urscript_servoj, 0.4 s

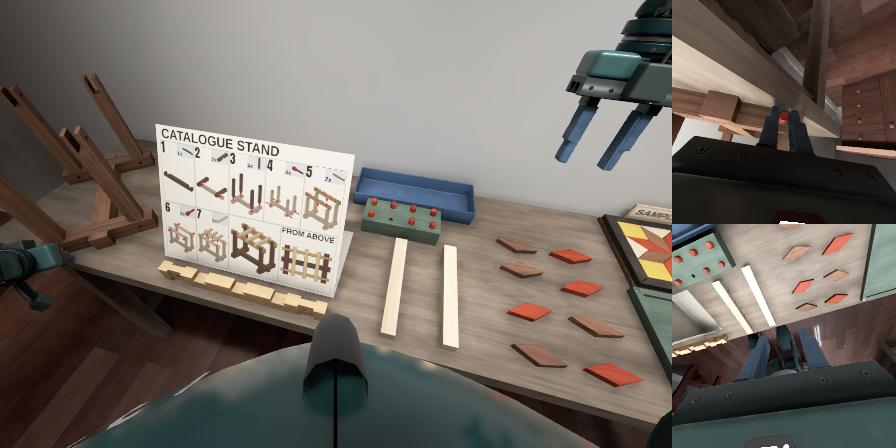R joints 124 57 -115 86 -62 106 47, 435 -348 1128, -24 9 -97, -34 -94 0, 43. L joints 83 77 -129 74 25 -12 -88, 479 641 822, 64 30 -71, -43 90 0, 14. Torso joints 424. Base. Head 0 48. Camera 108 0 1351, 67 0 -74, 0 -100 0
servoj([2.1573, 0.9934, -2.0024, 1.4945, -1.0745, 1.8436, 0.8272]) # right
rq_move(156) # right
servoj([1.4478, 1.3404, -2.2557, 1.2830, 0.4291, -0.2049, -1.5425]) # left
rq_move(222) # left
set_torso([0.424])
set_base([0.000, 0.000, 0.0000])
set_head([-0.0012, 0.8368])

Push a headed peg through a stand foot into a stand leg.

servoj([2.1561, 0.9936, -2.0028, 1.4948, -1.0749, 1.8424, 0.8269]) # right
servoj([1.4190, 1.2795, -2.2384, 1.1839, 0.5875, -0.1656, -1.6692]) # left
rq_move(226) # left
set_base([0.000, 0.000, 0.0001])
set_head([-0.0029, 0.8346])
